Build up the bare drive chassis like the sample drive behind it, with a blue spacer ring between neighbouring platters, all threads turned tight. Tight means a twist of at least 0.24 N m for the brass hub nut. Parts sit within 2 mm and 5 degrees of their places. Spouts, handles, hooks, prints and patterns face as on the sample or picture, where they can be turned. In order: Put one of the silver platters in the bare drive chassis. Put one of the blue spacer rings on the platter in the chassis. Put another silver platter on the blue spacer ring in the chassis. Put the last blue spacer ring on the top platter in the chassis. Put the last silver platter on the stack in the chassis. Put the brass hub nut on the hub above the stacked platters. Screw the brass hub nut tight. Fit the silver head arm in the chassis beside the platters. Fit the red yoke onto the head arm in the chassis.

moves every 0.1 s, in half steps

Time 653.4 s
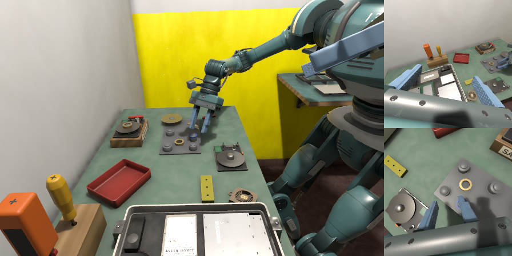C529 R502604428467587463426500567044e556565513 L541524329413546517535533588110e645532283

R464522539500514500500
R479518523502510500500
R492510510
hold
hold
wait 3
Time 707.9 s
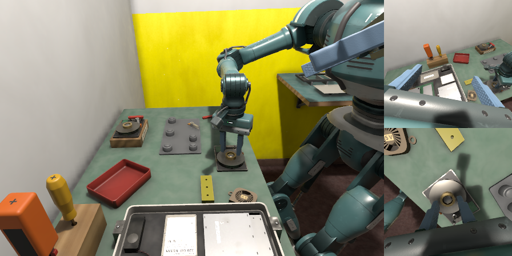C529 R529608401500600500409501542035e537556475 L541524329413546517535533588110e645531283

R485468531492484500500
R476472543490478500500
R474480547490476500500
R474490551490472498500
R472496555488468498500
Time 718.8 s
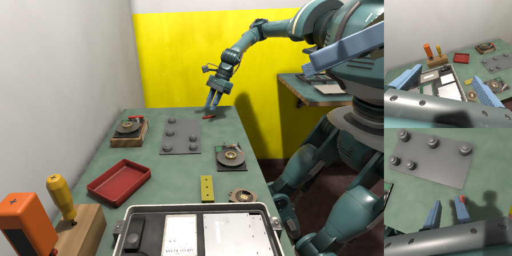C529 R516604474460589480454500589030e582536543 L541524329413546517535533588110e645531283

R488522546500526500500
R493514528500516500500
R498508512500508500500
hold
hold
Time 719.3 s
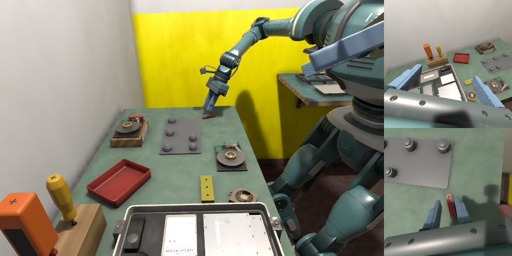C529 R514607481457589485467500595030e583535544 L541524329413546517535533588110e645531283

hold
R498508498
R498520500
R498532502
R498538502
R498532500
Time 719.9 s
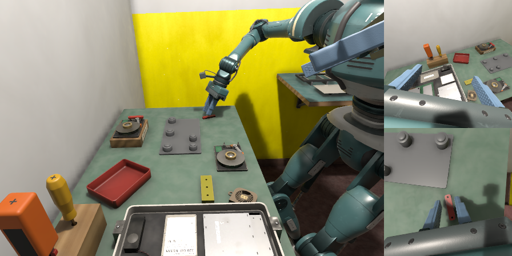C529 R514613481457589485467500594030e582537543 L541524329413546517535533588110e645531283

R498520500
R500512500
R500510500
hold
hold
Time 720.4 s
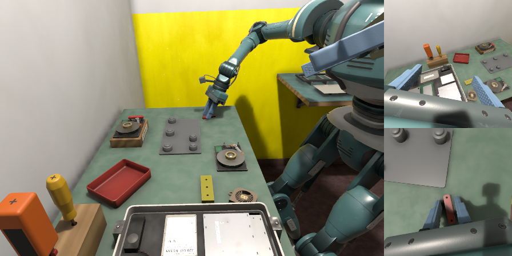C529 R513617481457589485467500594030e581539543 L541524329413546517535533588110e645531283

hold
R500500500500500500471
hold
hold
hold
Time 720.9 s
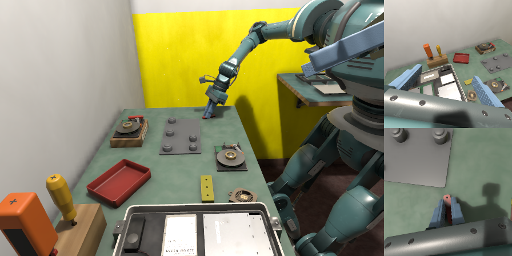C529 R513617481457589485467500594014e581539543 L541524329413546517535533588110e645531283

hold
hold
R500496500
R500490500
R500478500
R500468500
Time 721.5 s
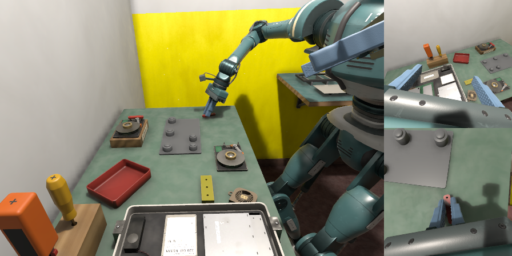C529 R514614481457589485467500594013e582538543 L541524329413546517535533588110e645531283

R502456490
R507444470500504500500
R514446443500510500500
R521462417500514500500e451540472
R524480403500516500500e432556455
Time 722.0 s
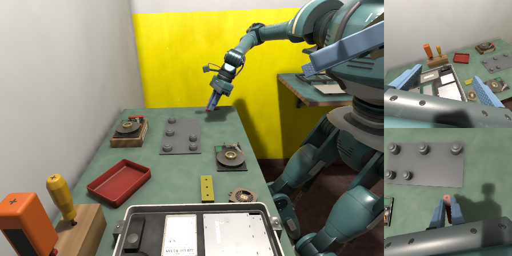C529 R517602467456589488475500597013e577541541 L541524329413546517534533588110e645531283

R524492395500518500500
R524498393500518500500
R526500393500518500500
R526500395500518500500
R526504397500520500500e435558383
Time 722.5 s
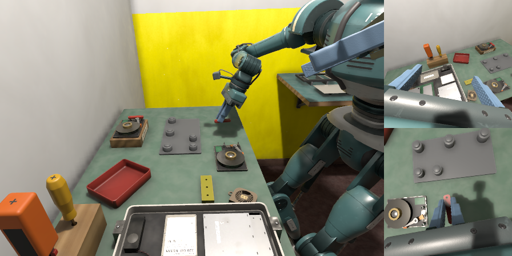C529 R524601438455589496491500600013e557560518 L541524329413546517534533588110e645531283

R524510403500518498500e438532387
R521520413500514498500e446508402
R517524433500510500500e459494424
R512522456e472486451
R507514478500502500500e485488475
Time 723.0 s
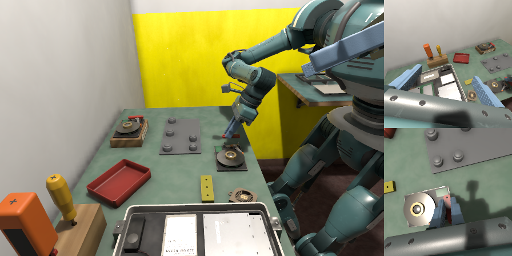C529 R529606420454589501501500600013e545563495 L541524329413546517534533588110e645531283

Re494494490
R500502498
hold
R500500500
R500506500
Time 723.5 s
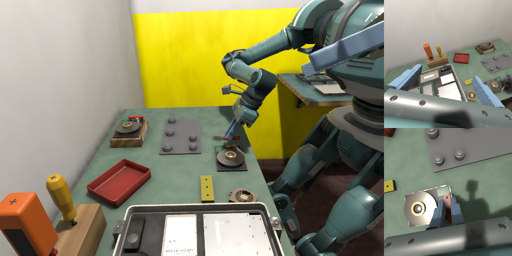C529 R529607420455589501502500600013e544562494 L541524329413546517535533588110e645532283

R500516502
R498520502
R500520500
R500518500
R500514500
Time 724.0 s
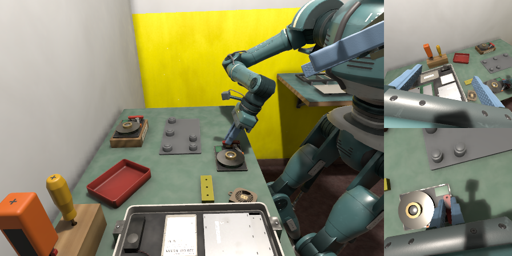C529 R529611420455589501502499600013e545564494 L541524329413546517535533588110e645532283

R500508500
R500504500
hold
hold
R500500500500500500510
R500500500500500500507
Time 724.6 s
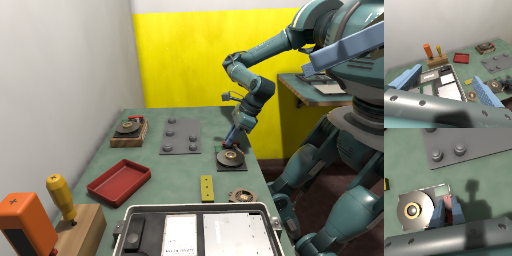C529 R529613420454589501502500600020e545565494 L541524329413546517535533588110e645532283

hold
hold
R500490500
R500472500e488480500
R508452500500498500540e476458497
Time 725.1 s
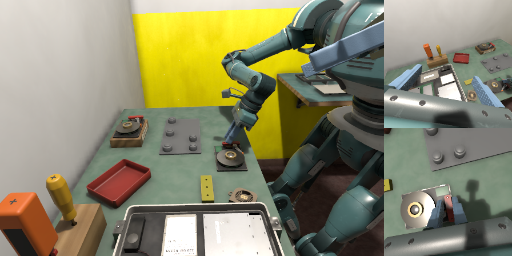C529 R529609420454589501501500600020e544563494 L541524329413546517535533588110e645532283

R520440501500500500540e470444493
R538432500500500498540e467434485
R556432498500500498540e465424475
R556442500502500500538e469428471
R542458502e479442471
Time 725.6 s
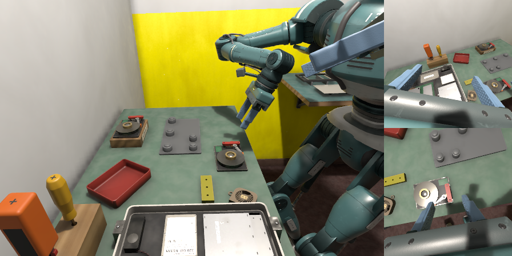C529 R540592420454589501501500600064e536545489 L541524329413546517534533588110e645531283

R524478501e489464482
R510490500e494482494
hold
hold
hold
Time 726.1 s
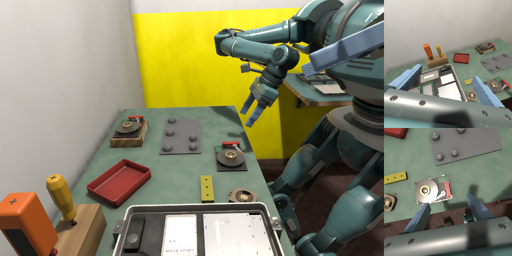C529 R542590420454589501501500600080e535540487 L541524329413546517535533588110e645531283

hold
hold
hold
hold
hold
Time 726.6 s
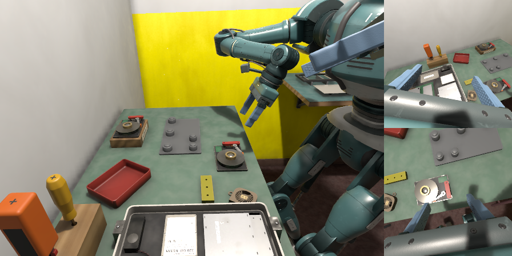C529 R542590420455589501501499600080e535541487 L541524329413546517535533588110e645531283

done
